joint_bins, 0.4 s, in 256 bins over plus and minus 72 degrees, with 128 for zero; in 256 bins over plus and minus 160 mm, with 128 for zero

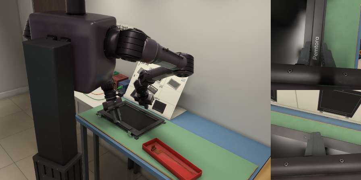R joints 65 32 -105 86 -36 -42 -49, 552 -119 64, 51 -2 -86, -3 -100 0, 0. L joints 61 26 -104 90 -46 -7 -143, 356 -20 45, -14 -40 -91, -95 33 0, 21. Torso joints 867. Base. Camera -702 -593 781, 83 37 -41, 42 -90 5

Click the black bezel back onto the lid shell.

126 126 126 123 133 129 125 0 127 127 127 126 129 128 127 1 128 128 128 128
